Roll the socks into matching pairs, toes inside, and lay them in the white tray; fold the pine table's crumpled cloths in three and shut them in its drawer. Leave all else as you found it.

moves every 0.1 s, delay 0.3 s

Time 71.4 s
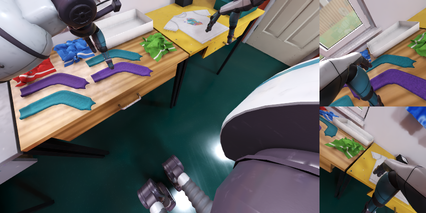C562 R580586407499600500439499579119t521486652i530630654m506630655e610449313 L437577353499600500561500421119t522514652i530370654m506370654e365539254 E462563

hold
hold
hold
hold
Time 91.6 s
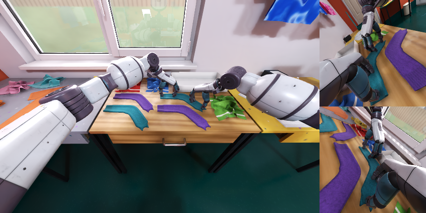C542 R558611381500600501445500583060t521518653i529599655m506598654e648564273 L515610406500600500400500501060t521482653i530401655m506402654e416563325 E500542

Li500501500
R500504500499500500500
Lt501500500
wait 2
Rt500502500i500498500m500498500 Lt500498500i500502500m500502500
R499504501t500505500i500495500m500495500 L501504501t500495500i500505500m500505500
R499504502 L502504501
R499504503t500505500i500495500m500495500 L502505501t500495500i500505500m500505500
R499504503t500504500i500495500m500495500 L502504501t500496500i500506500m500505500
R499504503t500504500i500495500m500495500 L502504501t500496500i500506500m500505500
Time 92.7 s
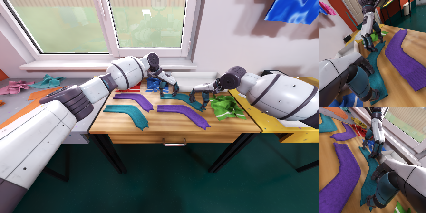C542 R558611382500600500445500583054t521521653i530595655m506595655e647564273 L515610406500600500400500501054t521479653i530405655m506405655e417563325 E500542

R498504503t500504500i500495500m500495500 L502504501t500496500i500506500m500505500
R498504503t500504500i500495500m500495500 L502505500t500495500i500506500m500505500
R498504503t500504500i500495500m500495500 L503504500t500495500i500506500m500505500
R499504503t500505500i500495500m500495500 L503504501t500495500i500506500m500505500
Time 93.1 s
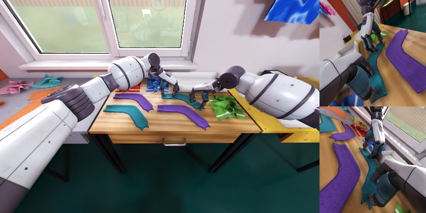C542 R557611383500600500445500583046t521524653i530590655m506590654e647564274 L516610406500600500400500501046t521476654i530410655m506410655e417563325 E500542

R499504503t500505500i500495500m500495500 L502504501t500494500i500507500m500505500
R499504503t500505500i500495500m500495500 L502505501t500494500i500507500m500505500
R499504503t500505500i500495500m500495500 L503504501t500494500i500507500m500505500
R499504503t500505500i500495500m500495500 L503504500t500494500i500507500m500505500
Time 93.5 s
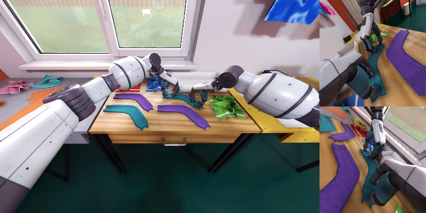C542 R556611384500600500445500583035t521529653i530584655m506584655e646564275 L518610406500600500400500501034t521471654i530417655m506417655e418563326 E500542

R499504502t500505500i500495500m500495500 L503505500t500494500i500508500m500505500
R499504502t500505500i500494500m500495500 L502504500t500494500i500508499m500506500
R498504503t500506500i500494500m500495500 L502504501t500494500i500509499m500506500
R498504503t500506500i500494500m500495500 L502504501t500494499i500508499m500506499
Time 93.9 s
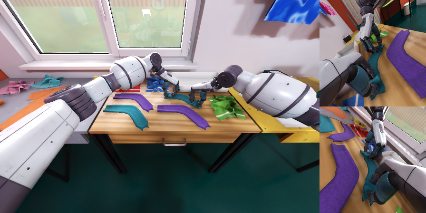C542 R556611385500600500445500583024t521534654i530579655m506578655e645565276 L519610406500600500400500501020t521464654i530424656m506423655e419563326 E500542

R499504503t500506500i500494500m500495500 L503504501t500493499i500507499m500506499
R499504503t500506500i500494500m500495500 L503504500t500494500i500507500m500505500
R498504503t500506500i500493500m500494500 L503504500t500495500i500507499m500504500
Rt500506500i500493500m500494500 L502504501t500495500m500505500
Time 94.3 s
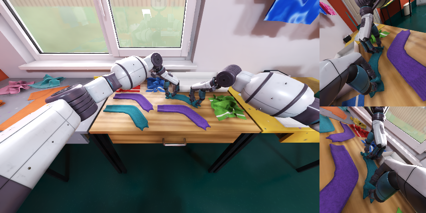C542 R555611386500600500445500583013t521540654i530573655m506573655e644565277 L520610406500600500400500501007t521458653i530432655m506429654e420563326 E500542

R499504502t500506500i500493499m500494500 L502504501t501497499m500505500
Rt500507499i500494498m500494499 Li500502499m500505500
Rt500505498m500498499 Lt501489497i499507498m500502499
Rt502519494i499486495m500495497 Lt503475492i499516494m501505497
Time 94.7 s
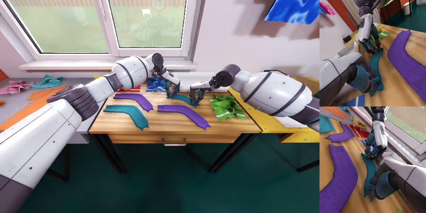C542 R554610387500600500445500583000t521545654i530566656m506566655e644565278 L521610406500600500400500501000t521456654i530436655m506436655e421563326 E500542

Rt503532488i498477491m501490495 Lt505463484i498524489m501509494
Rt505541481i498471486m501487493 Lt505459482i498527487m501510494
hold
Lt505460482
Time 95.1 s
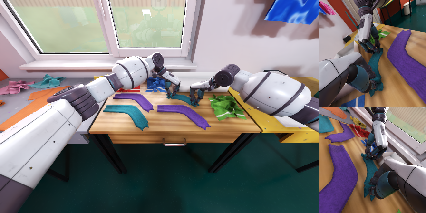C542 R554611387500600500445500583000t521546654i531564655m506563654e643565278 L521610406500600500400500501000t521455654i531437655m506438654e422563326 E500542

Lm500510494
Li498528486
hold
hold
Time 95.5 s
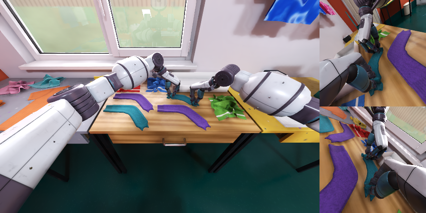C542 R554611387500600500445500583000t521547654i530564655m507563654e643565278 L521610406500600500400500501000t521454654i530436655m506438654e422563326 E500542

R500497501 L500498501
R500490501 L500491501
R500481501 L500481501
R498475499 L498474499
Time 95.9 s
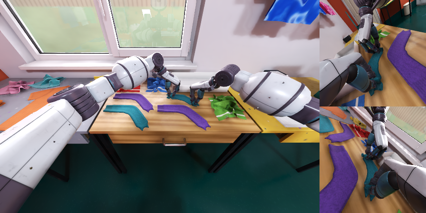C542 R554610387500600500445500583000t521547654i530565655m507563654e643565278 L521609406500600500400500501000t521453654i530435656m505439653e421563326 E500542

R491470496 L491469496
R482469494 L483470494e480486498
R474472492e493490512 L474472492e472487495
R469477490e491491514 L469477490e469491493
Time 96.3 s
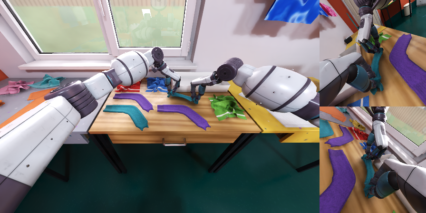C542 R553600386500600500445500583000t521547654i530565655m507563654e643562280 L520600405500600500400500501000t521453654i530435656m505439653e419559327 E500542

R467484490 L467484489e469496491
R468493490 L468493490e471500490
R468499491 L469498491e472502489
R469501492 L469500492e474503489
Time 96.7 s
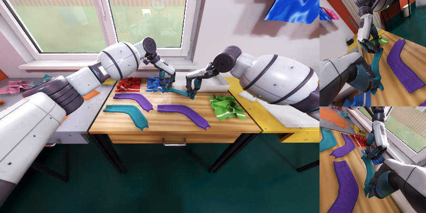C542 R541590382500600500445500583000t521547654i530565655m507563654e640559285 L508590401500600500400500501000t521453654i530435656m505439653e407555324 E500542

R468500492 L468501492e474503488
R468500492 L468501492e474502487
R467501492 L467501491
R466501492 L467501491
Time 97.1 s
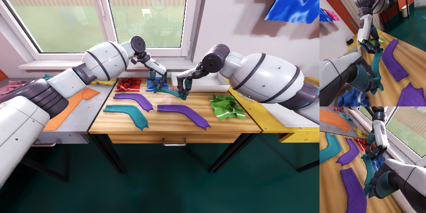C542 R527590379500600500445500583000t521547654i530565655m507563654e634559291 L495589398500600500400500501000t521453654i530435656m505439653e395556319 E500542

R465502491 L466502491
R465502491 L465502492
R464502492 L463502492e475501484
R462503492e477502517 L463503491e474499483
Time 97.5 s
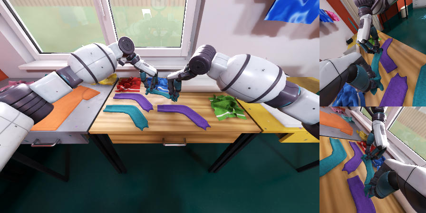C542 R513590375500600500445500583000t521547654i530565655m507563654e626561298 L481590394500600500400500501000t521453654i530435656m505439653e385557314 E500542

R461504492e475502517 L462503491e474499482
R461504492e474503517 L462504492e476501482
R464505492e474504515 L463504493e479501483
R468504493e476504513 L467505493e481501484
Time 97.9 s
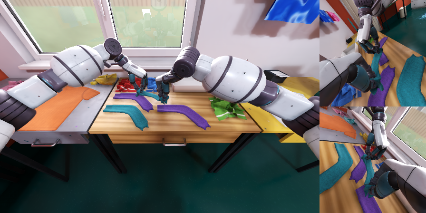C542 R498592372500600500445500583000t521547654i530565655m507563654e616563305 L465591391500600500400500501000t521453654i530435656m505439653e374557307 E500542

R474503495500500501500e481504510 L474504495
R481503496 L481503496
R490502498 L490501498
hold
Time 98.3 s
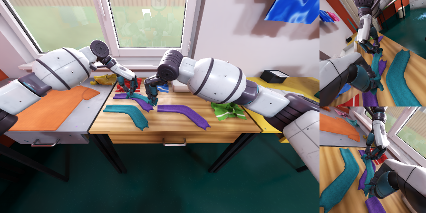C542 R484593369500600500445500583000t521547654i530565655m507563654e607564311 L451593388500600500400500501000t521453654i530435656m505439653e366558300 E500542

hold
hold
hold
hold
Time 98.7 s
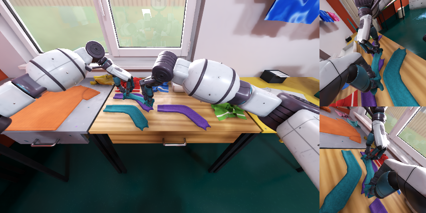C542 R481594369500600500445500583000t521547654i530565655m507563654e604565312 L449593388500600500400500501000t521453654i530435656m505439653e364558299 E500542

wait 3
R495500497 L496501498
R491502495 L491502496
R485504492 L486504494
R482506490 L483506492
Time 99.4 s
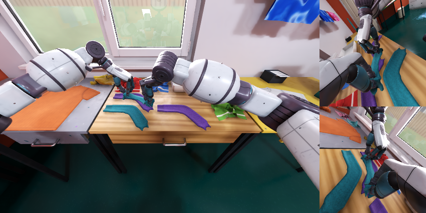C542 R481594368500600500445500583000t521547654i530565655m507563654e604565312 L448593387500600500400500501000t521453654i530435656m505439653e364558298 E500542

R481508488 L482509490
R482510487 L482511489
R483512487e488505504 L485512488
R485514487 L487513488
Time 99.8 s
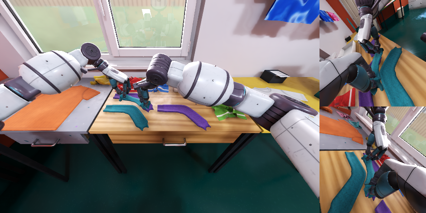C542 R474596364500600500445500583000t521547654i530565655m507563654e599567314 L442595384500600500400500501000t521453654i530435656m505439653e359559294 E500542

R488515487 L489514488e488501485
R492515487 L491515488
R495515488 L494516489
R496516489 L496517490
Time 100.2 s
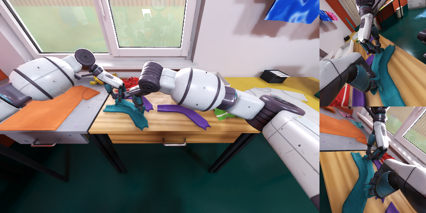C542 R468602359500600500445500583000t521547654i530565655m507563654e595570315 L436601379500600500400500501000t521453654i530435656m505439653e354561288 E500542

R497513492 L498513492
R499510494 L499510494
R500506497 L500505497
hold
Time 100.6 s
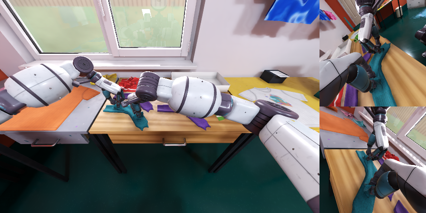C542 R466608355500600500445500583000t521547654i530565655m507563654e594574314 L434607375500600500400500501000t521453654i530435656m505439653e351563284 E500542

hold
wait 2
Rt505534484i499476489m500493495 L499500500t505467485i498524489m502505496
R501500499t502510494i500501499m499510499 L498500500t502491495i500499499m501489501
R502500498t501481499i501526501m499526501 L497501500t501520500i499478500m500473502
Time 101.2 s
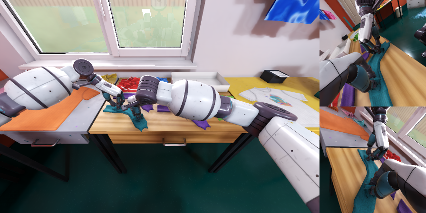C542 R466609354500600500445500583000t521547654i530565655m507563654e594575314 L434609374500600500400500501000t521453654i530435656m505439653e351563283 E500542

R502500497t501470500i501533499m500531501 L497501499t500531501i499468499m500468502
R501500497t501466502i500533499m500523501 L497500500t500534501i499468498
R501500497t500483501i500517498m500513500 L497500500t500517500m501487500
R502500498t500495500i500504499 L497500500t500504499i500495499
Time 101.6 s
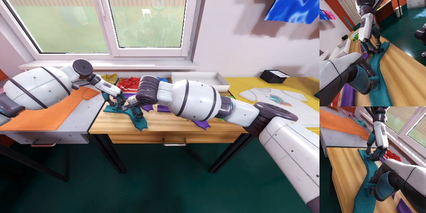C542 R466609353500600500445500583031t521534653i530585656m505585655e595575313 L433609374500600500400500501031t522467653i530417656m505415655e351563283 E500542

R502500498t500501500i500498500 L497500500t500499500i500501501
R502500498i500497500 L497500500
R502500498 L497500500
R502501498 L497500500i500501500
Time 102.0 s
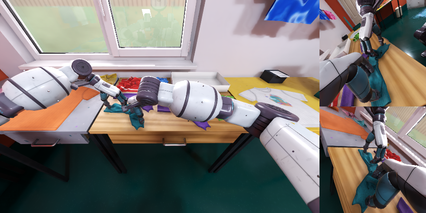C542 R467609352500600500445500583062t522517653i530600654m506598655e596575313 L432609374500600500400500501061t521483653i530400654m506402655e350563282 E500542

R501501497 L497501500
R501501497 L497502500
R501501497 L497502500
R502502498 L497502500
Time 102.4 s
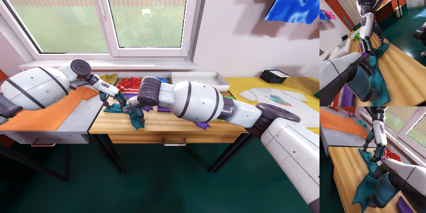C542 R467610351500600500445500583060t522518654i530598654m506598655e596576313 L430609374500600500400500501061t521483653i530402655m506402655e350563282 E500542

R502502498 L497502500
R502502497 L497502500
R501502497 L497501500
R501501498 L497501500
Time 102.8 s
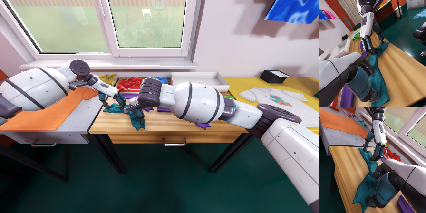C542 R468610350500600500445500583060t522518654i530598654m506599655e597576312 L429609374500600500400500501061t521483653i530402655m506401655e349563281 E500542

R502501498 L496502501m499501499
R502502498 L496502501
R502502498m501499500 L497501500
R501501498i500499501 L498501500
